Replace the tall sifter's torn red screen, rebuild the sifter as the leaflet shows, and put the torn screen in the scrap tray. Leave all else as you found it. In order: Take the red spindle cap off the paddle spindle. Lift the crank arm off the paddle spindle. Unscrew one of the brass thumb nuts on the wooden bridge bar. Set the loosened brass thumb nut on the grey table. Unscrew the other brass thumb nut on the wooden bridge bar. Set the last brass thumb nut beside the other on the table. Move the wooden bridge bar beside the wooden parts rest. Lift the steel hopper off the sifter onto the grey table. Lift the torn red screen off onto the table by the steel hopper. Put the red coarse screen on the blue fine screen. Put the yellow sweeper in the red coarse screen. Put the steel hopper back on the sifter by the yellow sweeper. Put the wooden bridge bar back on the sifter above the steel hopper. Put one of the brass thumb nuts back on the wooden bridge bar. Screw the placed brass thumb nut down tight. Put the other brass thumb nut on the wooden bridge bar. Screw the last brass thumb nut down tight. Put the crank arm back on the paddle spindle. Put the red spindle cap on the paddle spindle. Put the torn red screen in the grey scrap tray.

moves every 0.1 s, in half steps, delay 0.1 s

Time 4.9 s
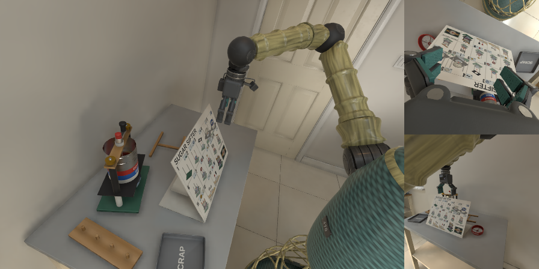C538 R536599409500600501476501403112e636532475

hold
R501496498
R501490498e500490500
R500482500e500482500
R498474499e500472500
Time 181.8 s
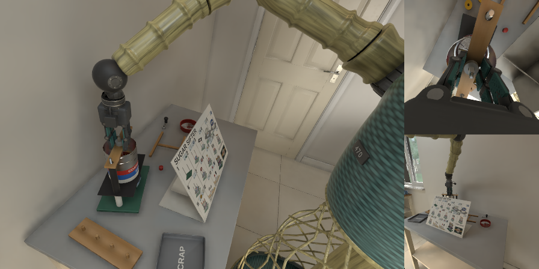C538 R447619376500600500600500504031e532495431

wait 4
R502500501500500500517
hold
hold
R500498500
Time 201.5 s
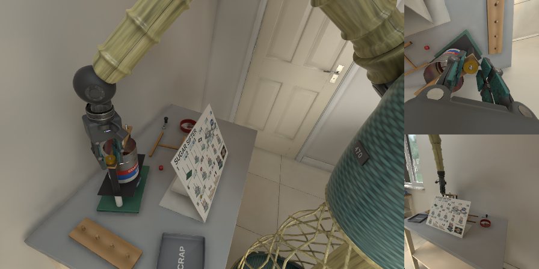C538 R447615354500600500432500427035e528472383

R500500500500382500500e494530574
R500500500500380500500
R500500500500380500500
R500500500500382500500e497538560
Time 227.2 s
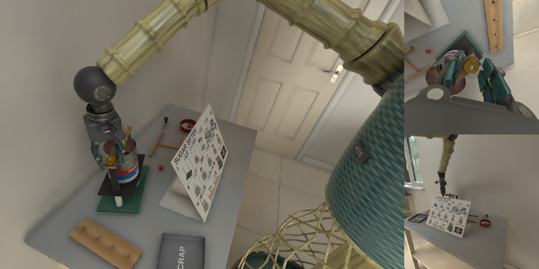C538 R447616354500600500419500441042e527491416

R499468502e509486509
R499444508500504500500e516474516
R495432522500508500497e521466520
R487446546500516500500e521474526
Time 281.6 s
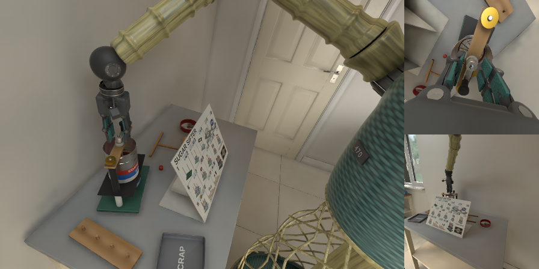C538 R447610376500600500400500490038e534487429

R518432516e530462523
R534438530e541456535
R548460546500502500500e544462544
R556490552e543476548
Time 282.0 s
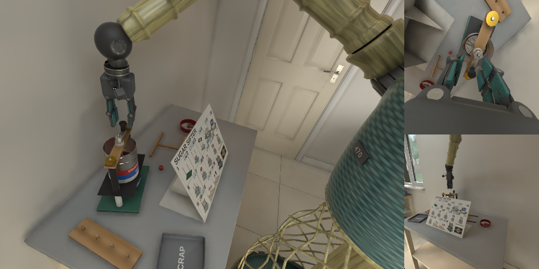C538 R452596381499600500400499491038e541478433

R561530558501502498500e536494550
R561562558e525510544
R552588551501502498500e511526537
R545604542e497540527
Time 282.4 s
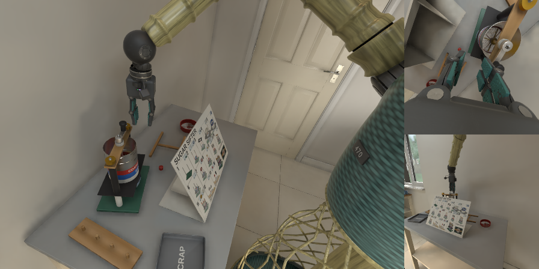C538 R465604393500600500400500492038e549476443

R539614534500502500500e486548516
R533618528500502500500e478554509
R526620523500502500500e472560503
R522622522500502500500e469566498
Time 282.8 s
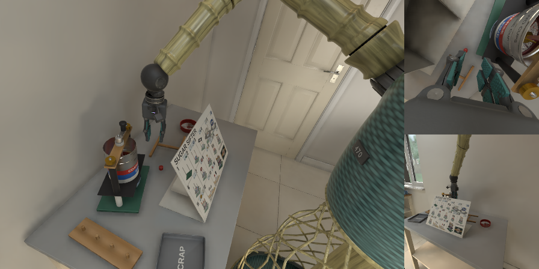C538 R473629401500600500400500493038e546486448

R518618516e468568494
R515612513500502500500e470566490
R511594510e474558489
R508576507501502503500e480548491
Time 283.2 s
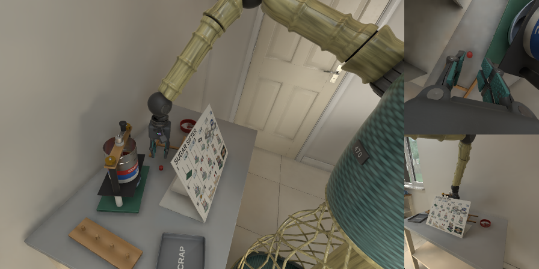C538 R476655404501600500400501495038e540501447

R505550504
R504530501
R502512501
R500502500500500500500
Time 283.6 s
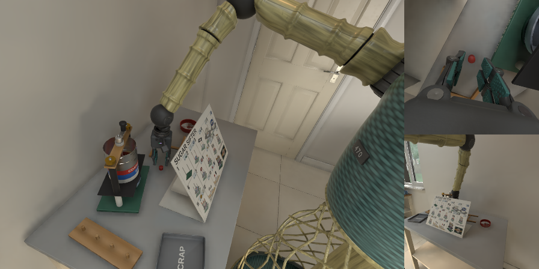C538 R477665405500600500400500495038e536509445

hold
hold
R500508500
R499522502
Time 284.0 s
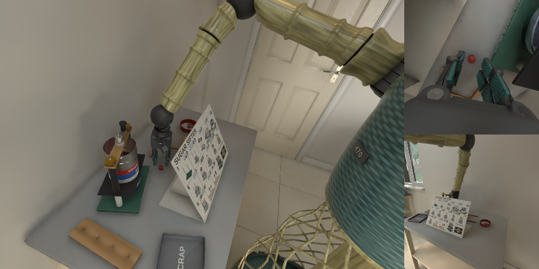C538 R477665405500600500400500495038e536509445

R499538502
R502546501e489536494
R503540499e492534497
R501528498
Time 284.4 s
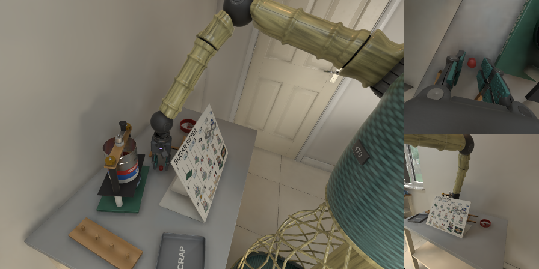C538 R477673406500600500400500495038e534515444

R501514498
hold
hold
R500498500500500500462
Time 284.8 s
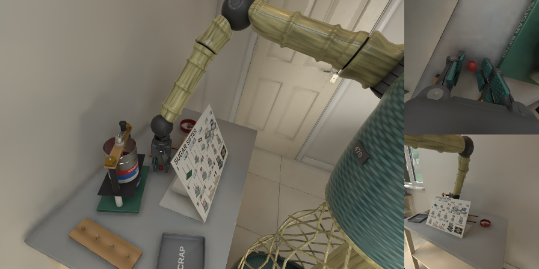C538 R478676405500600500400500495038e533518444

hold
hold
hold
hold
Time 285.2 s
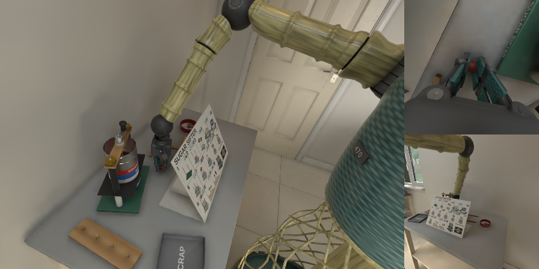C538 R477676406500600500400500495016e533518444

hold
R500490500
R500476500
R499454497
R499432497e517452512
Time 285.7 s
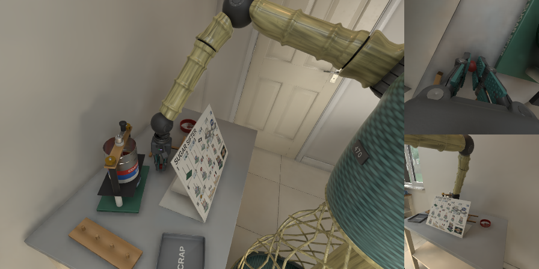C538 R477672406500600500400500495016e534516444

R499408497e527436520
R497388495e534424520
R494378492e537420516
R489374488e538422513
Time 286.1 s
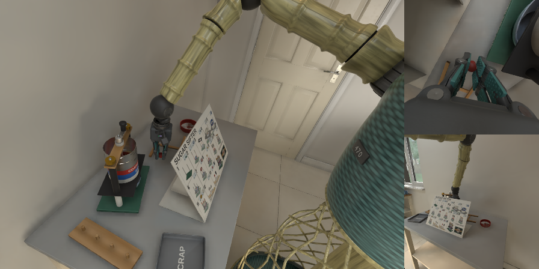C538 R477652405500600500400500495016e539502447

R484376484e537430510
R479376480e534434505
R473378472e527440496
R465380465e519446487
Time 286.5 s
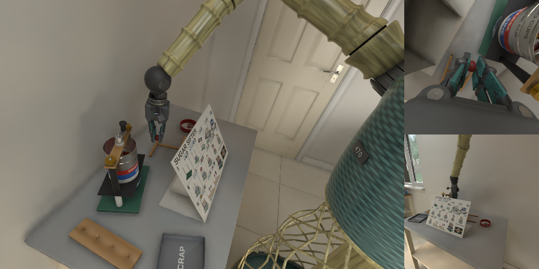C538 R473625401500600500400500495016e547486449

R454390455e506458475
R444402446e493468464
R435424436e476484452
R428442432e464496444
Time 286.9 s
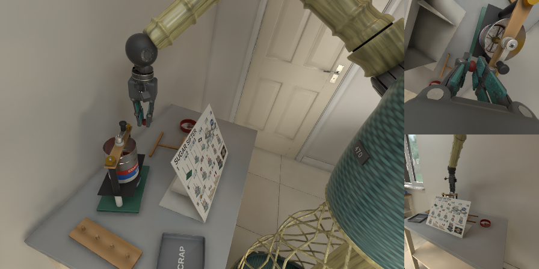C538 R463602391500600500400500495016e549476444

R433468435e460508444
R444486446e463514452
R464498463e473514466
R478498476e485508480
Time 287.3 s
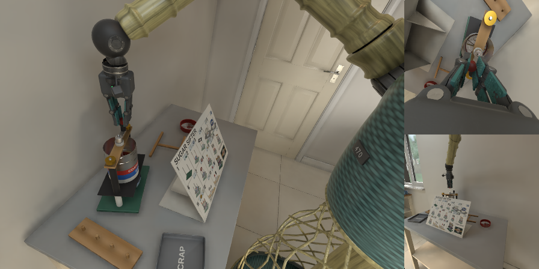C538 R449596379501600500400501495016e540478432

R491500491
hold
hold
hold
R499508497
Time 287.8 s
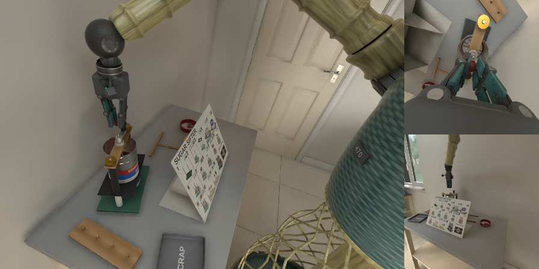C538 R447596377500600500400500495016e538479429

R499516497
R497532497
R496540499
R499534497
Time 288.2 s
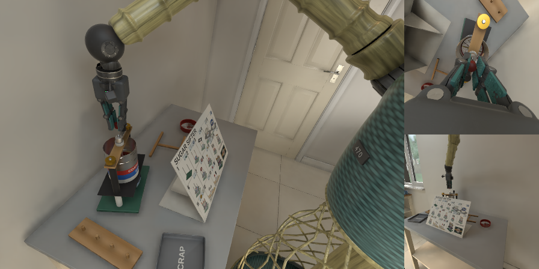C538 R447600376500600500400500495016e537481429

R501522498e495514503
R500510500
hold
hold
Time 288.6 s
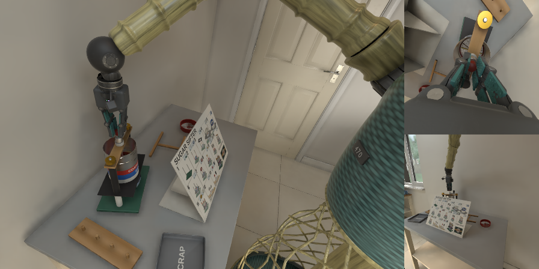C538 R447605376500600500400500495016e535484428

hold
R501502498
R501506498
R500510500
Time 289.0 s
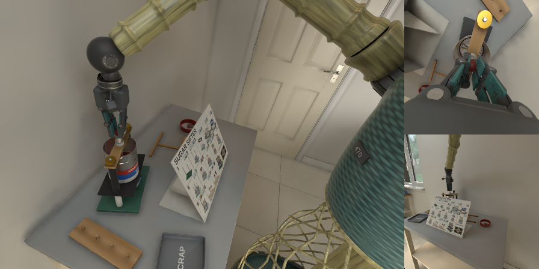C538 R447605376500600500400500495016e535484428

R500510500
R502510501
R503512499
R501512498
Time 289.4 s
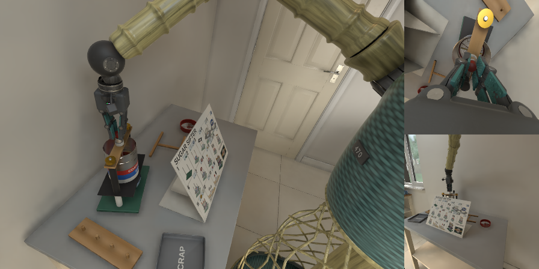C538 R447608376500600500400500495016e535485428

R500512500
R500514500
R501520498
R501522498
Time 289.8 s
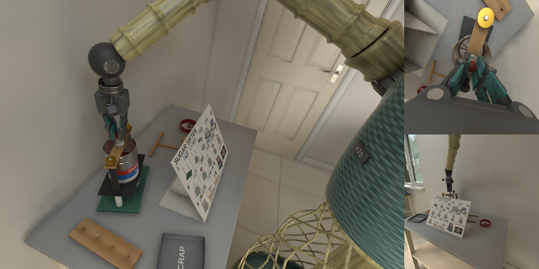C538 R446608376500600500400500495016e534485427

R498502499
R500502500
hold
hold
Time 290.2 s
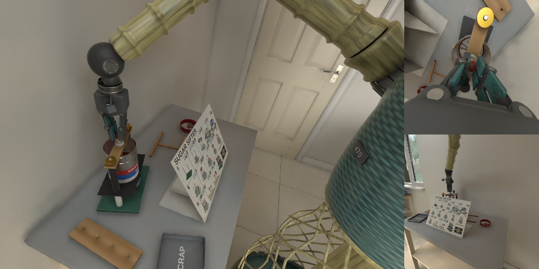C538 R446608376500600500400500495016e534485427

hold
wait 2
R500500500
hold
hold
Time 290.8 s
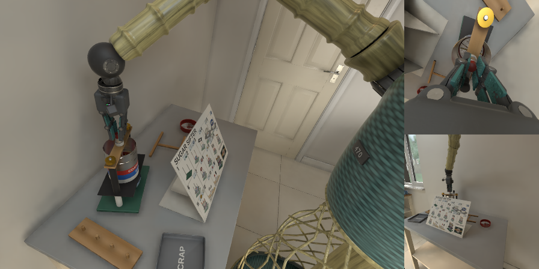C538 R446608376500600500400500495016e534485427

hold
R500500500500500500520
hold
hold
hold
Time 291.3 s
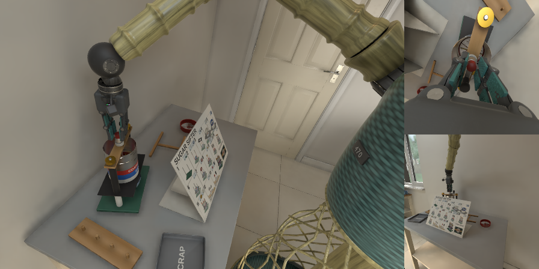C538 R446609376500600500400500495034e534485427

hold
hold
R501490498
R503478497
R503460499
